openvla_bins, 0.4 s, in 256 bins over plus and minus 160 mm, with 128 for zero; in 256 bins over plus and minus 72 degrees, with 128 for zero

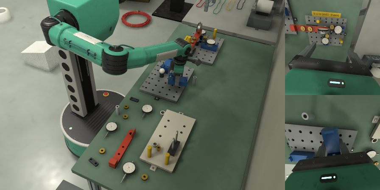R 183 -77 1433, 0 71 70, -17 69 -70, 44. L 394 -524 1594, 0 71 71, 53 -60 60, 110. Base. Camera 1028, 0 -71 -71

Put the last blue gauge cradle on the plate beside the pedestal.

126 105 155 128 144 143 76 128 128 128 128 128 128 255 128 128 128
